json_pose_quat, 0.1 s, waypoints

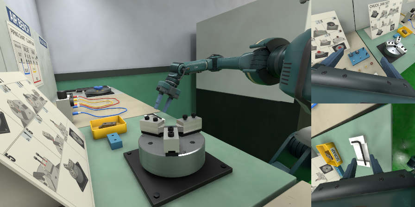R 455 -388 53, 49 13 -86, -84 -20 -51, 39. L 393 318 318, 76 -25 -60, -40 -91 -13, 110. Base. Camera 624 343 263, -19 -95 -24, -98 21 -6
{"right": {"position": [0.455, -0.388, 0.053], "rotation": [0.211, -0.759, 0.596, -0.157], "gripper": 0.039}, "left": {"position": [0.393, 0.318, 0.318], "rotation": [0.033, 0.869, -0.215, 0.444], "gripper": 0.110}, "base": [0.000, 0.000, 0.000]}

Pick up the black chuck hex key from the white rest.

{"right": {"position": [0.459, -0.388, 0.046], "rotation": [0.209, -0.762, 0.593, -0.158], "gripper": 0.012}}
